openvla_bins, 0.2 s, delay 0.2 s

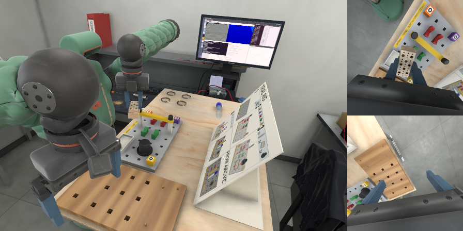R -154 139 342, -7 85 52, -55 40 -73, 110. L -151 -40 713, -6 85 52, 100 1 10, 33. Base. Camera 1581, 6 -85 -52

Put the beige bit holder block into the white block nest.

128 128 128 128 128 128 255 117 146 119 127 151 142 51 128 128 128
